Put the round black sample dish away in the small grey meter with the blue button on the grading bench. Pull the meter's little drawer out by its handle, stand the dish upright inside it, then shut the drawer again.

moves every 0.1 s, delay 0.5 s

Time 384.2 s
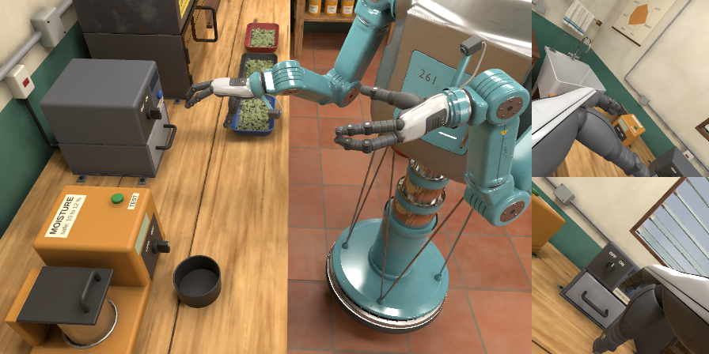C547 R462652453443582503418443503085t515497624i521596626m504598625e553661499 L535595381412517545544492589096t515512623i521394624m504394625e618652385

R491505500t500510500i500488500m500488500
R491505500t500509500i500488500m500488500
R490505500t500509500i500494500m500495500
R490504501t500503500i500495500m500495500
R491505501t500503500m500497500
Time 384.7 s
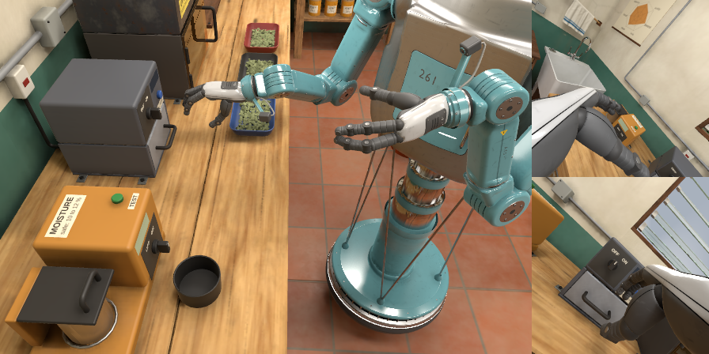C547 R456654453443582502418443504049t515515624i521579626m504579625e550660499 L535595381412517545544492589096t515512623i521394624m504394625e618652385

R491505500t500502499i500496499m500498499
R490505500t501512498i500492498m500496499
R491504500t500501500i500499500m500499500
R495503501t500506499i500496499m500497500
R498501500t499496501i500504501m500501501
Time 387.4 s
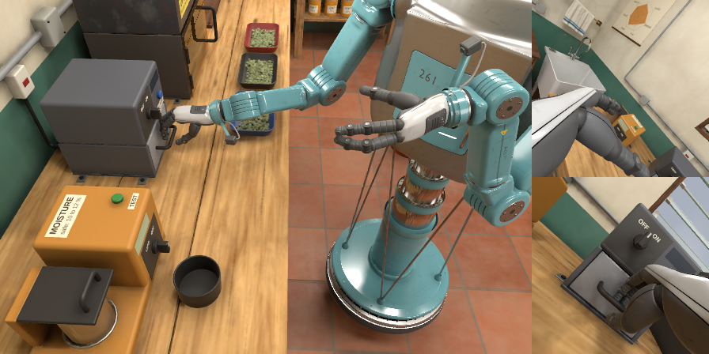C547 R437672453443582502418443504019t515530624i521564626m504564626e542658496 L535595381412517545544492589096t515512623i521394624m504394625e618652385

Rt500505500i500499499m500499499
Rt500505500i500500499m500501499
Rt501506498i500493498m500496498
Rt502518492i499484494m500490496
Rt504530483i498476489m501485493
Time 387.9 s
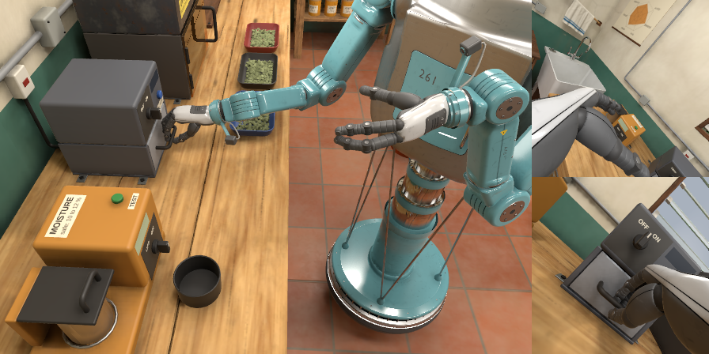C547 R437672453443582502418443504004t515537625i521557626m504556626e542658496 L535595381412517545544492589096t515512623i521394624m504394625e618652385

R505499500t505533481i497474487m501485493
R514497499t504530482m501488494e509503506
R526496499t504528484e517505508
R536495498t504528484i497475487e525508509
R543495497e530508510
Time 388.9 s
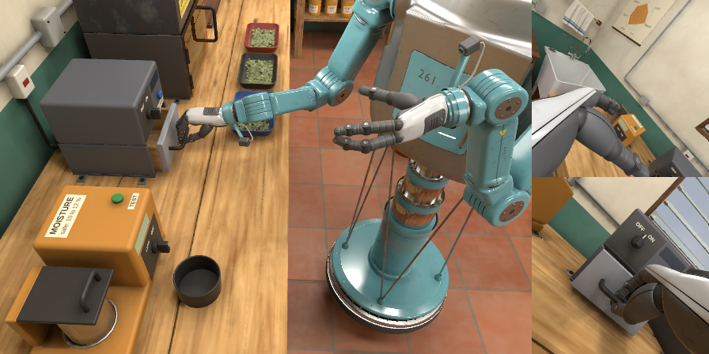C547 R447673453443582502418443504000t516546622i522554625m505551624e548660498 L535595381412517545544492589096t515512623i521394624m504394625e618652385

R522495498e512500505
R512495499500500501500
hold
R503495499
hold
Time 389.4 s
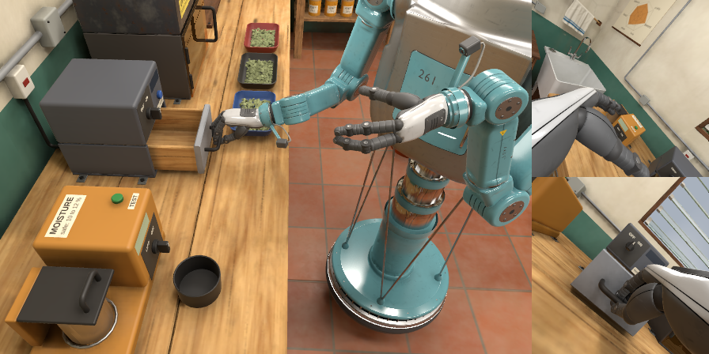C547 R470673452443582503418443504000t516546622i522553625m505551624e561661507 L535595381412517545544492589096t515512623i521394624m504394625e618652385

Rt503522489i498480491m499493496
Rt501508497i499493498m500497499
Rt500499500i501500500m501500500
Ri501501500m501501500
Rt500499499i500501499m500502499 L501500500
Rt500499499i500501499m500502499
Rt500495500i500505499m500506499
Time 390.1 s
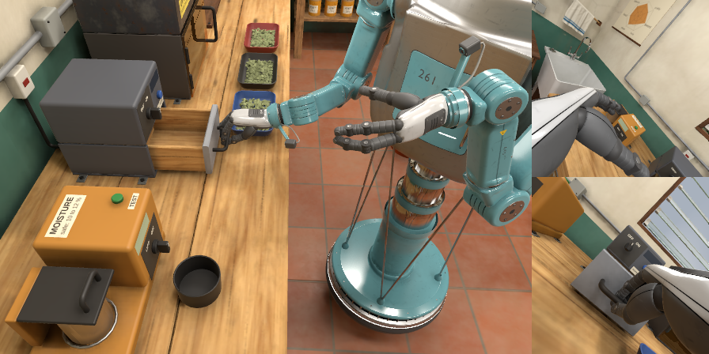C547 R473673452443582503418443504000t515545622i521554626m504551625e564662508 L535595381412517545544492589096t515512623i521394624m504394625e618652385

Rt500486501i500511499m500512499
Rt500484501i499511499m499513499
Rt499489501i499506500m499510500
Rt499496501i500501501m499503501
Rt500500501i500499501m499499501
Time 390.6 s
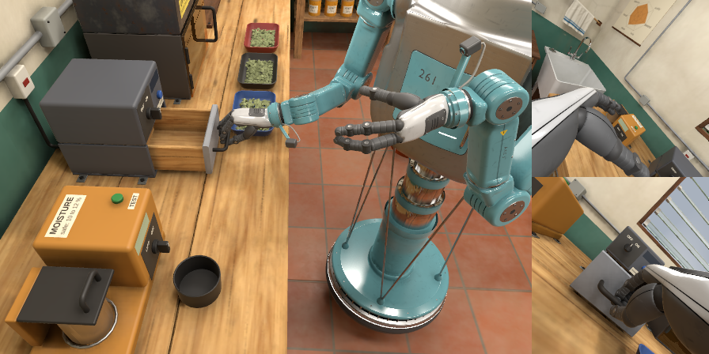C547 R474673452443582503418443504000t516541623i522557625m505555625e564661508 L535595381412517545544492589096t515512623i521394624m504394625e618652385

R501498500m500498501
R506491498m500498500
R511482492499499499500e499501497
R512478479498496497500e485500494
R509478465497493494500e477500483
R508478456496492492500e476500471
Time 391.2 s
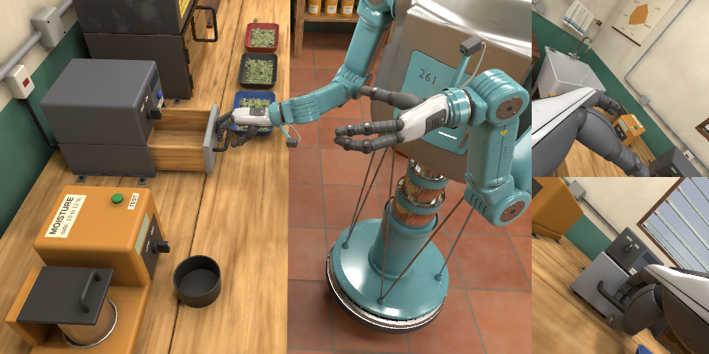C547 R474672452443582502418443504025t515527624i521567625m504568625e564662508 L535595381412517545544492589096t515512623i521394624m504394625e618653385

R508477450495491491500e470497467
R507478448495490491500e463493468
R505480448495490491500e465490466
R503484447495490491500e468487465
R501488445495490491500e470484467
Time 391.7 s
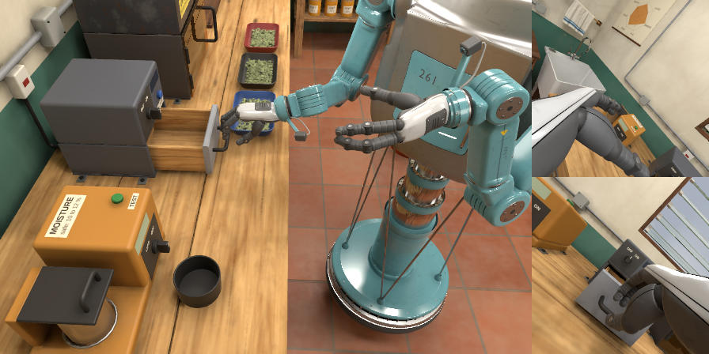C547 R479663441448585496415447500024t515527625i521567625m504566625e557662501 L535595381412517545544492589096t515512623i521394624m504394625e618652385

R498495445494490491500e469481471
R494500444494490491500e470479474
R490507445494490491500e474478476
R488512446494490491500e476477478
R487516447494490491500e477476479
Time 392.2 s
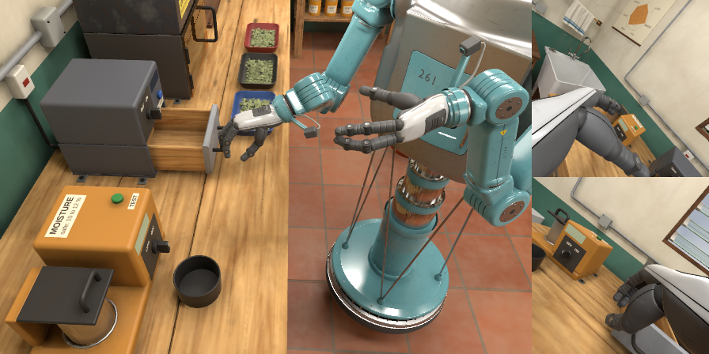C547 R482653416462591482409460490024t515527625i521567625m504566625e543658487 L535595381412517545544492589096t515512623i521394624m504394625e618653385

R485519449495490491500e480474477
R485519453495491492500e483473477
R487517459495492493500e490476476
R489513469495494495500
R493509477496496496500
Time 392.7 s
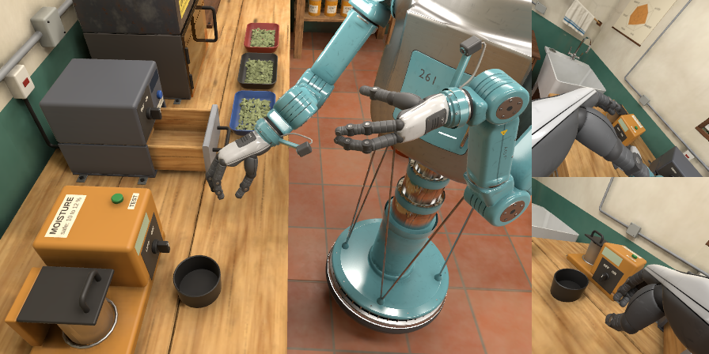C547 R479655383483593468406475475024t515527625i521567625m504566625e526644470 L535595381412517545544492589096t515512623i521394624m504394625e618653385

R496506488
hold
hold
hold
hold
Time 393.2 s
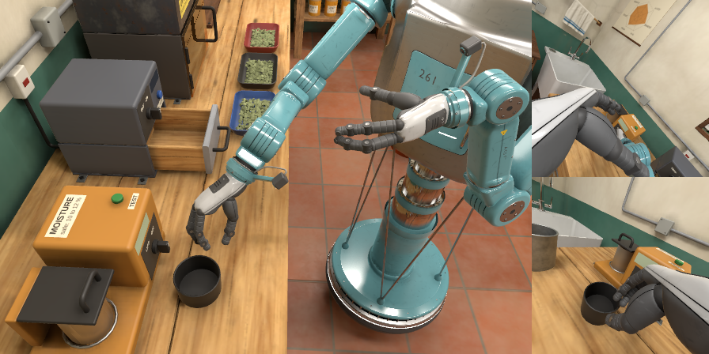C547 R474663362500592460408485464024t515527625i521567625m504566625e521632457 L535595381412517545544492589096t515512623i521394624m504394625e618653385

R501510498
R501520495
R502523494
R502519495
R502516496
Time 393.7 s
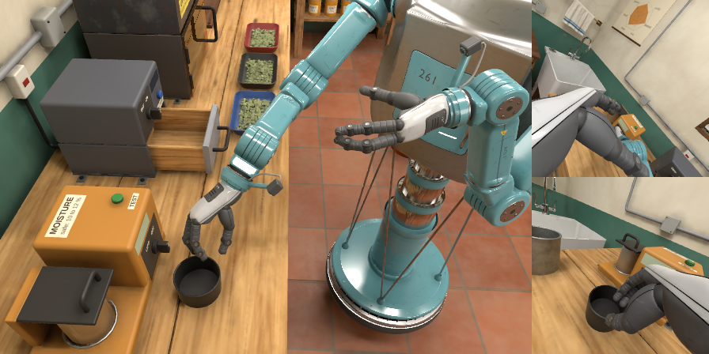C547 R473664360502591459408485463024t515527625i521567625m504566625e522632456 L535595381412517545544492589096t515512623i521394624m504394625e618653385

R502514497
R501509498
hold
hold
hold
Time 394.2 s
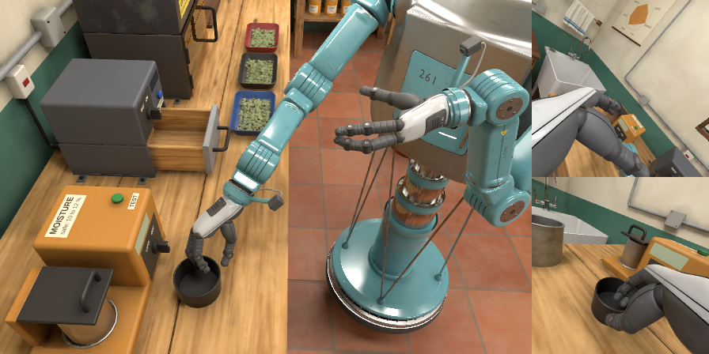C547 R474674357502591459408485463024t515527625i521567625m504566625e525633453 L535595381412517545544492589096t515512623i521394624m504394625e618653385

Rt500506500i500495500m500495500
hold
Ri500495500m500495500
Rt500505500i500495500m500495500
Rt500505500i500495500m500495500
Rt500505500i500495500m500495500
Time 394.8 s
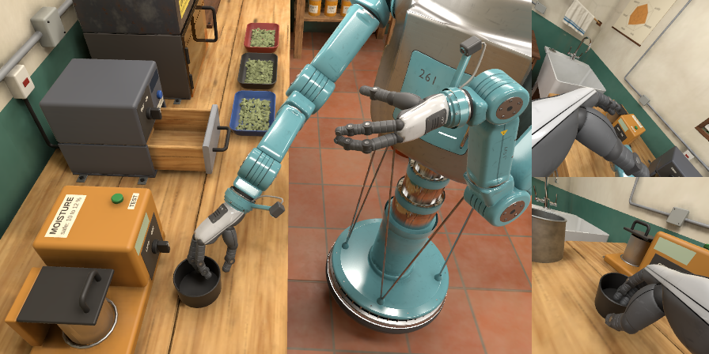C547 R474676357501591459408485463022t515528625i521566625m504565625e526633453 L535595381412517545544492589096t515512623i521394624m504394625e618653385

Rt500505500i500495500m500495500
Rt500505500i500495500m500495500
Rt500501500i500494500m500499500
Rt500508497i500496498m500497498
Rt502522490i499488494m500493496
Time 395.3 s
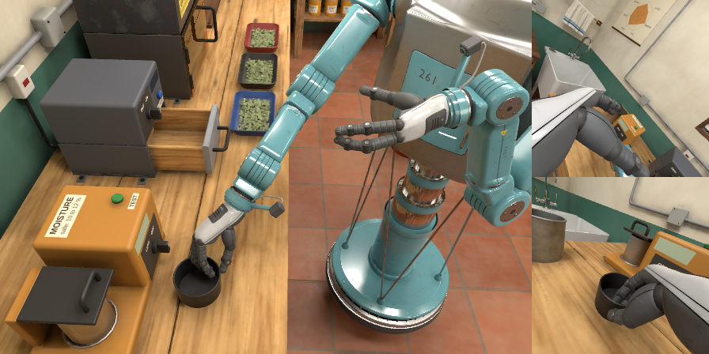C547 R474676357501591459408485463007t515536625i521558625m504558625e526633453 L535595381412517545544492589096t515512623i521394624m504394625e618653385

Rt504534483i498481489m501489494
R500496500t503526488i498485493m501491496
R500489500i498484492
R500481500
R500474500
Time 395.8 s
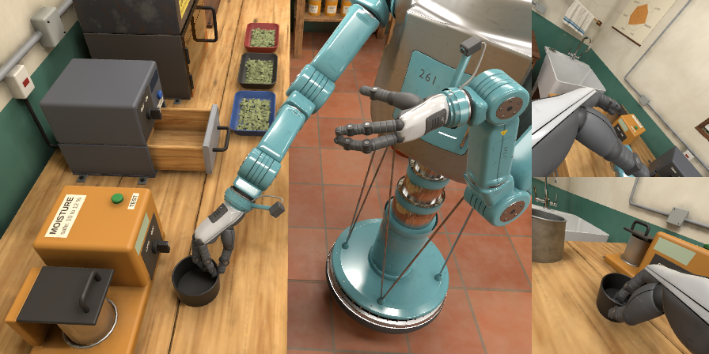C547 R474676357501591459408485463000t516540624i521553625m504554625e525633453 L535595381412517545544492589096t515512623i521394624m504394625e618653385

R499468500
R499462500t503525488i503482492
R500461500t503527487i503481491m500492496e489489501
R501464500t504530484i502479489m500491495
R500470500t504533481i502476487m500490494
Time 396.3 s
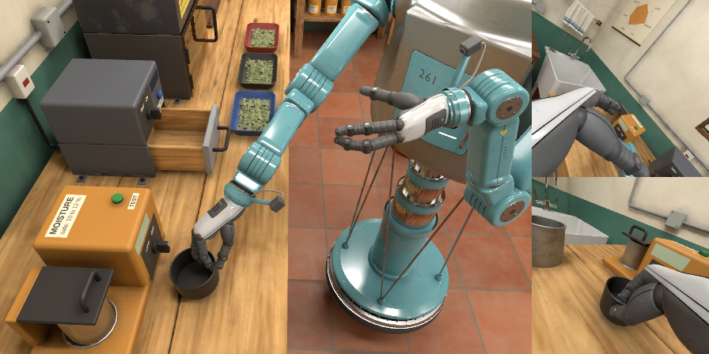C547 R474669357502591459408485463000t515541624i517553625m505553625e524632453 L535595381412517545544492589096t515512623i521394624m504394625e618653385

R500476500t504534481
R500485500i498477488m500488494
R500493500t502531484i498479489m500489494
Rt501524488i498483492m500491495
Rt501524489i499484492
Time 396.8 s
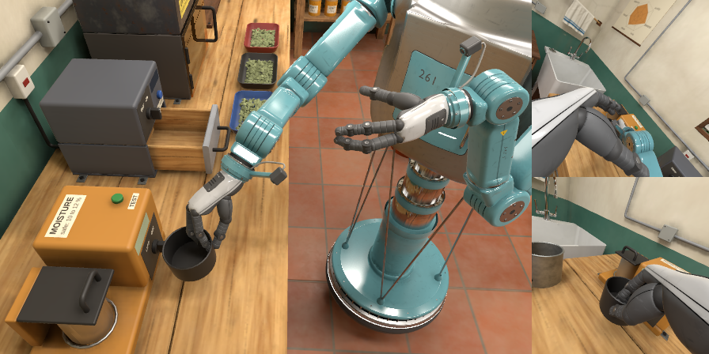C547 R474652357501591459408485463000t516541624i520553625m505553625e520628454 L535595381412517545544492589096t515512623i521394624m504394625e618653385

Ri497485493m500491495
R500500502t500526488i493489495
R499500511
R498500523500499500500i498486493
R496500536t502524489i499483492
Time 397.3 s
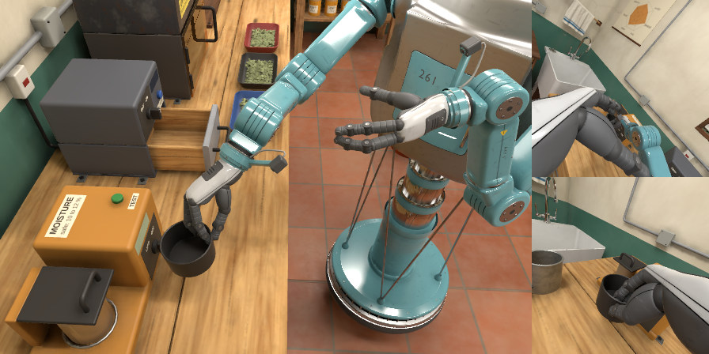C547 R474647357502591459408485463000t517541624i525552625m505554625e519626453 L535595381412517545544492589096t515512623i521394624m504394625e618653385

R496499545499499501500t502526487i499482491
R495499551t502530485i495482491m501489494
R495499554500499500500t503534482i494482490m501487493
R495499555500499500500t504534481i497479489e493508553
R495499556m500486493
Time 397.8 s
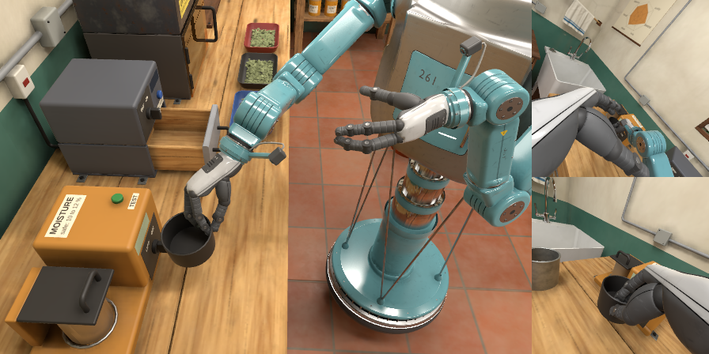C547 R474647363502591459408485463000t516541624i522553625m504554625e518628457 L535595381412517545544492589096t515512623i521394624m504394625e618653385

R495499556499499500500t504534481
R495500555499498501500
R495499555
R494499556
R494499556500499500500i497478488m504489494
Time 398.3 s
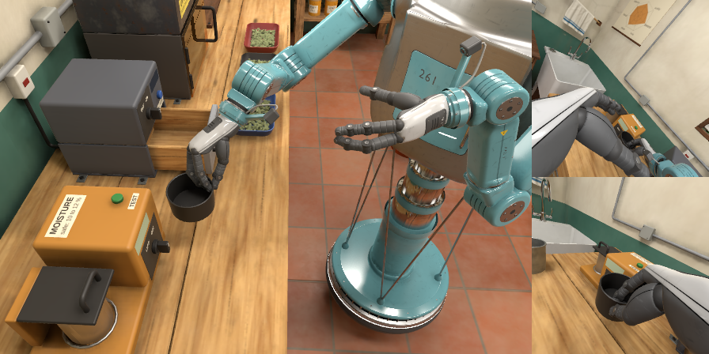C547 R471646390501591458409483462000t516541624i523552625m505555625e514636481 L535595381412517545545492589096t515512623i521394624m504394625e618653385

R494500555
R494499555500499500500
R493499554499499501500
R490499550
R487501546500499500500
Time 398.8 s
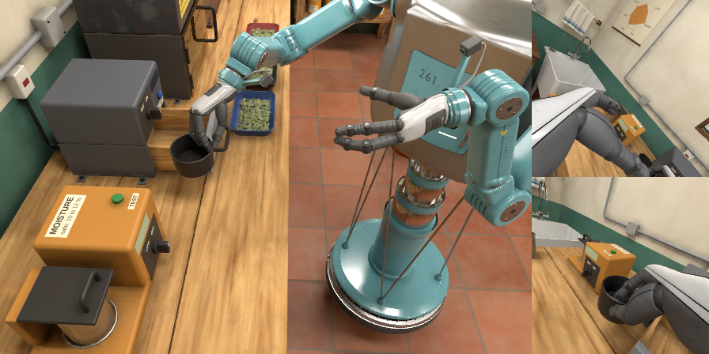C547 R468646420501590457410482460000t515541624i522553625m501553625e515636511 L535595381413517545545492589096t515512623i521394624m504394625e618652385

R484503543500499500500
R482505539
R484514527
R486524514
R487530501
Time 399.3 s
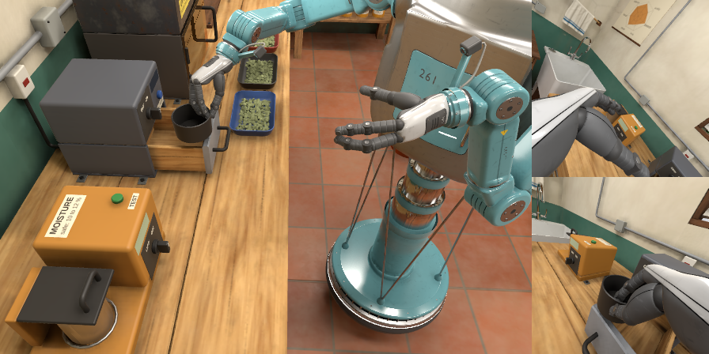C547 R464645448500590455411480459000t516541624i521553625m505553625e522625538 L535595381412517545545492589096t515512623i521394624m504394625e618652385

R487530494m500488493
R487529490
R487528489
R490525490
R493522492500500501500
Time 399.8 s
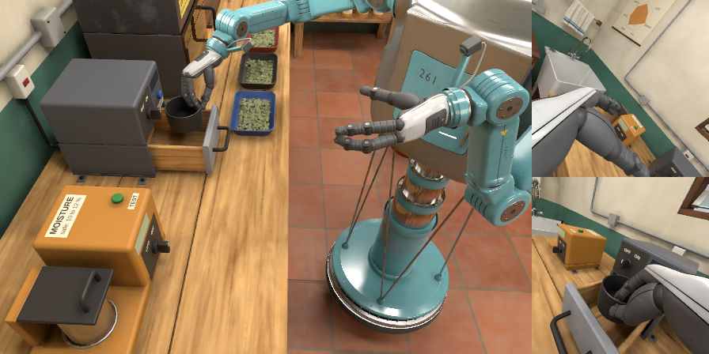C547 R456653462501589455411480458000t516541624i521553625m505553625e527622546 L535595381412517545544492589096t515512623i521394624m504394625e618652385

R496518496
R498514499m497487492
R499508500
hold
hold
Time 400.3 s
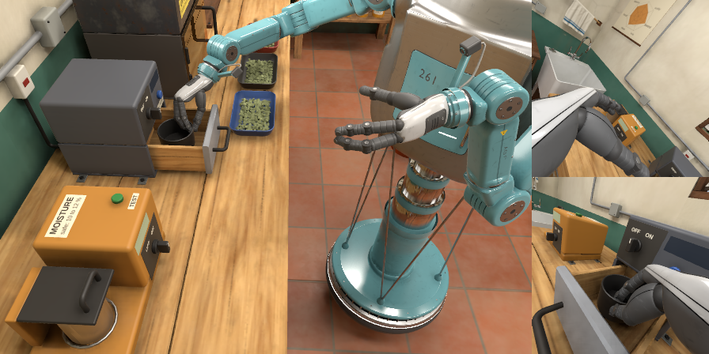C547 R450667457501590456411480458000t516541624i521553625m508553625e524628538 L535595381412517545544492589096t515512623i521394624m504394625e618652385

Rm502488493
hold
Rt502518493i499488495m501494497
Rt500499500i500499500m499500500
Ri500501500m499501500
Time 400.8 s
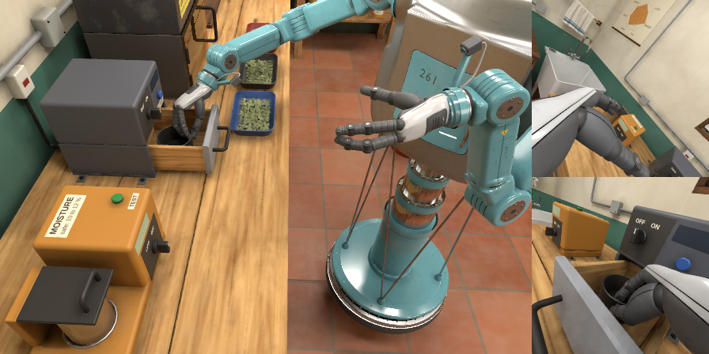C547 R449671456500589455412479458000t515541624i521552625m503553625e524630535 L536595381412517545544492589096t515512623i521394624m504394625e618652385

Rt500499500i500501500m500501500
Rt500499500i500502500m500502500
Rt500498500i500502500m500503500
Rt500494500i500506500m500506500
Ri500506500m501505500
Ri500504500
Rm501501500
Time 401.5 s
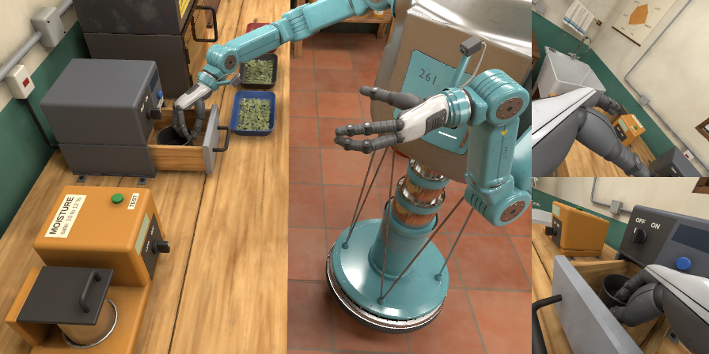C547 R449672456500590455412479458001t516538624i521555625m503555625e524630535 L535595381412517545544492589096t515512623i521394624m504394625e618652385

R500493500
R500482500
R501469500502503502500t499500500
R504459500504506504500
R514458497506509506500
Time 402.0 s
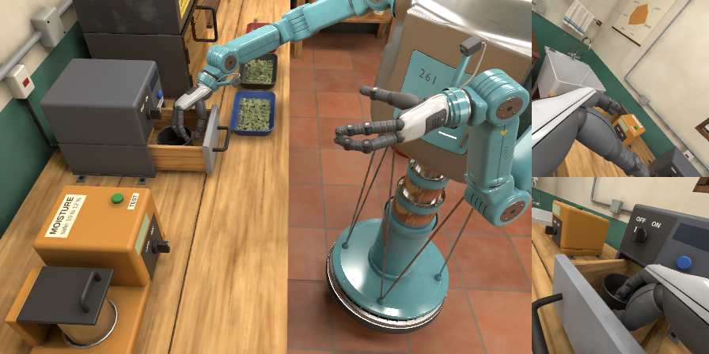C547 R449672456500590456412480458013t516533624i521561625m503561625e524631535 L535595381412517545544492589096t515512623i521394624m504394625e618652385

R529466494508511508500
R543479493509513509500
R552494492508513509500
R556506491508512509500
R556514491508511508500
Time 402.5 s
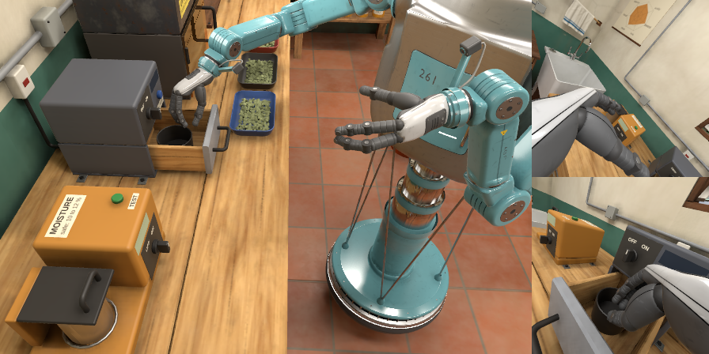C547 R451656456492592461410477464013t515533624i521561625m504561625e524627539 L535595381412517545544492589096t515512623i521394624m504394625e618652385

R546524492508512508500
R531538493508512508500
R516543495507510507500e524524481
R504539497506508506500e516516486
R491528499504505504500
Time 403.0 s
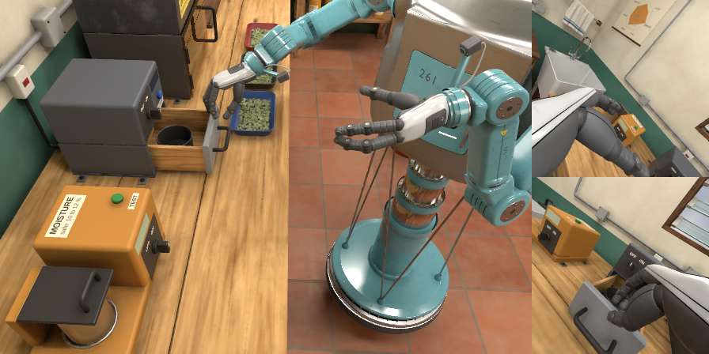C547 R476653453470593479408465480013t515533624i521561625m504561625e535640535 L535595381412517545544492589096t515512623i521394624m504394625e618652385

R479514501
R469504502
R460501503m500504502
R452502503m500507503
R448502503m500508504
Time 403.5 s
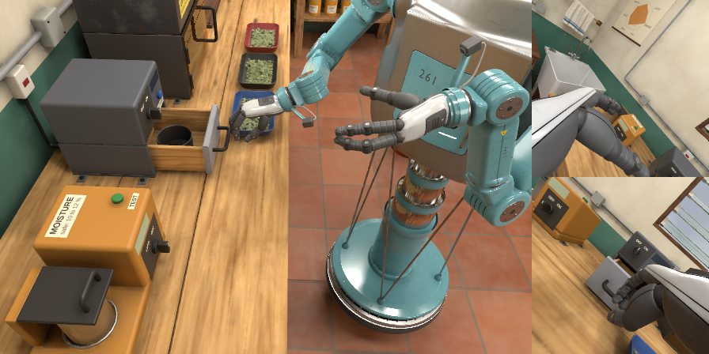C547 R483671451456590495411456492013t515533624i521561625m504561625e545651526 L535595381412517545544492589096t515512623i521394624m504394625e618653385

R450502503i500502501m500509504
R454502503m500510504e478490492
R462502503m500511504e481491493
R472502502m500512504e487494494
R480501501m500512505e491496495
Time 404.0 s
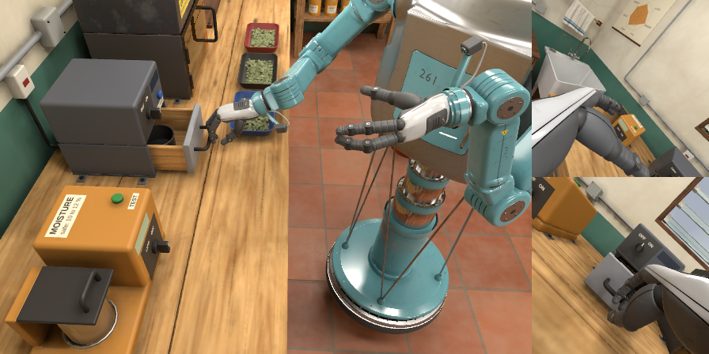C547 R465672452456590495411456492010t515533624i521560625m504555623e538649524 L536595381412517545544492589096t515512623i521394624m504394625e618653385

R483501501
R487501501m500510504
R492501501
Rm500510503
Rm499511503
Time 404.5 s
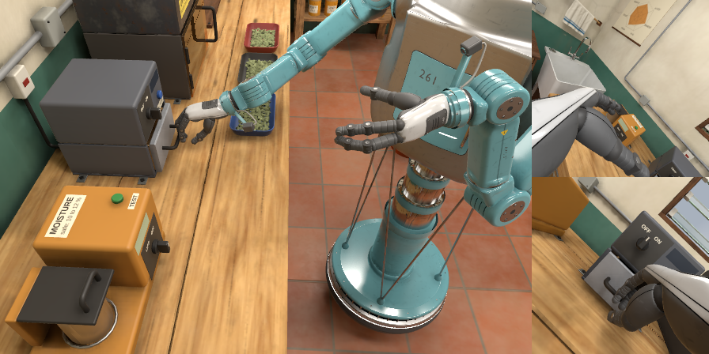C547 R447672453456590495411456492012t515533624i521562626m504559624e529645520 L536595381412517545544492589096t515512623i521394624m504394625e618653385

hold
R498500500t500497500i500502499m499515503
R507497500t500492500i500508499m500522502
R518490500t500487500i500513500m500526501
R527478499t500483500i500517500m500528498
R532468498t500482500i500518500m500516498
R532464498t500481500i500518500
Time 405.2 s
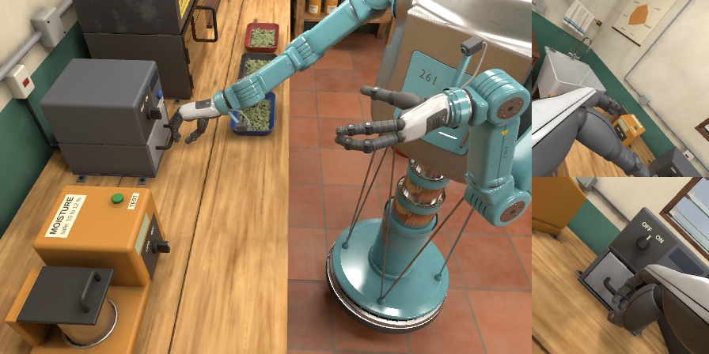C547 R444672453456590495411456492012t515533624i521562626m504559625e527644519 L536595381412517545544492589096t515512623i521394624m504394625e618653385

R528466499t501481500i500518500m500507500e497495504
R522472499t501483500i500514500m500510500
R516480499t501484499i500514499m500512501
R509490500m500509500
Rt500495499i500505499
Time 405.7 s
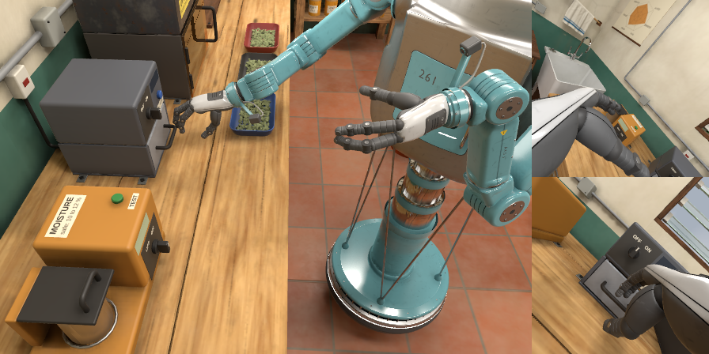C547 R454664453456590495411456492055t515515624i521580625m504591625e529644522 L535595381412517545544492589096t515512623i521394624m504394625e618653385

R500500500
hold
hold
hold
hold
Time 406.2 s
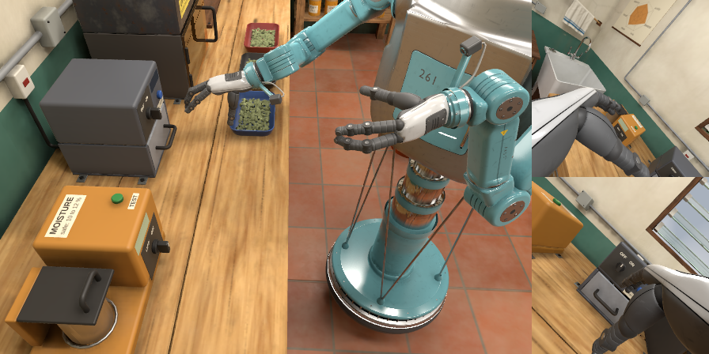C547 R464651452456590495411456492096t516489624i521604625m504605626e528643523 L535595381412517545544492589096t515512623i521394624m504394625e618653385

hold
hold
hold
hold
hold
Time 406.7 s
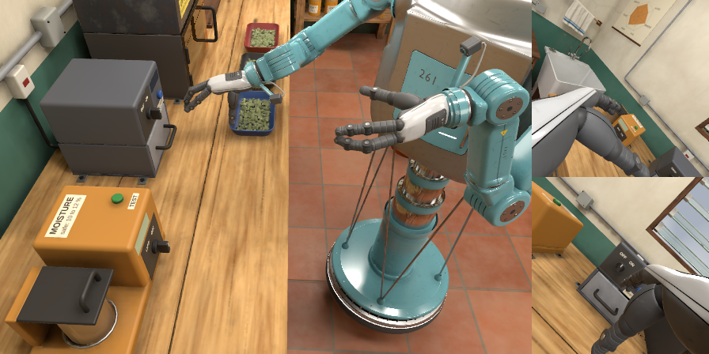C547 R464651452456590495411456492096t515488623i521606624m504607625e528643523 L535595381412517545544492589096t515512623i521394624m504394625e618653385

hold
hold
hold
hold
hold
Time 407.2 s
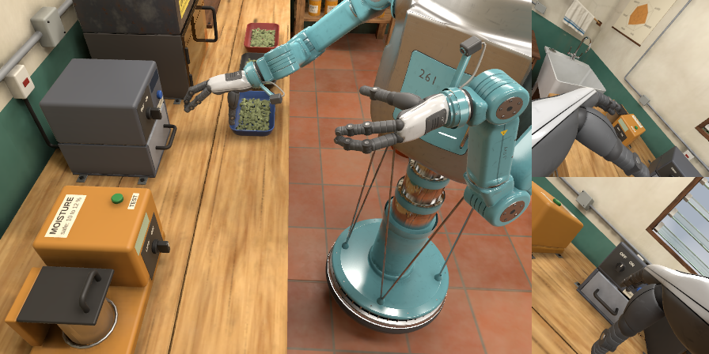C547 R464651452456590495411456492096t515488623i521606624m504607625e528643523 L535595381412517545544492589096t515512623i521394624m504394625e618653385

done
